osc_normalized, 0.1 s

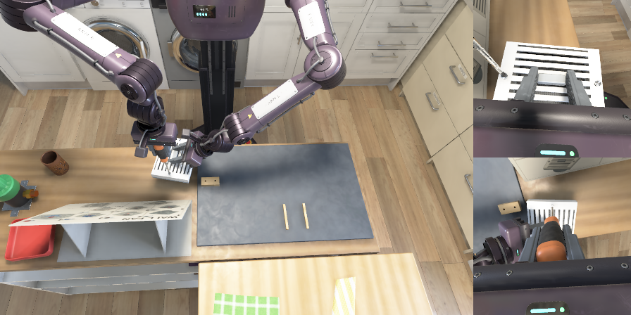R 468 -174 241, 0 0 -100, -11 -99 0, 29. L 400 -156 103, -16 -75 -64, -98 21 0, 39. Base. Camera 916 -11 1000, -48 6 -87, 6 100 4

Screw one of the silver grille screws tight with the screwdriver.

[-0.002, -0.001, 0.000, 0.002, -0.002, -0.332, 1.00, 0.000, 0.000, 0.000, 0.000, 0.000, 0.000, 0.46, 0.000, 0.000, 0.000]
